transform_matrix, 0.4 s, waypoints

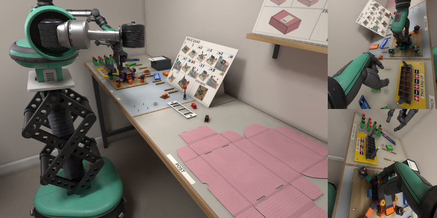R 360 131 92, 1 0 -100, 47 88 0, 6, tips 14 37 124, 25 58 125, 7 58 124, -10 41 57, -21 41 52. L 383 354 185, 1 0 -100, -64 77 -1, 21, tips 15 -22 125, 16 -72 125, 6 -44 75, -10 -40 66, -21 -39 60. Base. Camera 2 -1163 494, 40 79 -47, 89 -46 -1
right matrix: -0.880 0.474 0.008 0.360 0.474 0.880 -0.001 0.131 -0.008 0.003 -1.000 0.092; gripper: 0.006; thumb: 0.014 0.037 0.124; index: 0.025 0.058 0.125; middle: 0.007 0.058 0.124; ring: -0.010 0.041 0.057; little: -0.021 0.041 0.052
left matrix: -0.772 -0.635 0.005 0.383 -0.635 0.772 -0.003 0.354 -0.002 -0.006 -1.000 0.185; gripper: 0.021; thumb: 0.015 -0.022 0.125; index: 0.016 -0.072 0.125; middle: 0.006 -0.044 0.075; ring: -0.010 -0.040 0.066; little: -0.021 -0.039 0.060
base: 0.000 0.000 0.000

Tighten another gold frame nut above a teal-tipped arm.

right matrix: -0.880 0.476 0.009 0.362 0.476 0.880 -0.004 0.131 -0.010 0.001 -1.000 0.093; gripper: 0.005; thumb: 0.014 0.036 0.123; index: 0.025 0.059 0.126
left matrix: -0.772 -0.635 0.005 0.384 -0.635 0.772 -0.003 0.354 -0.002 -0.005 -1.000 0.185; thumb: 0.016 -0.022 0.125; index: 0.015 -0.071 0.125; middle: 0.005 -0.044 0.075; ring: -0.010 -0.040 0.067
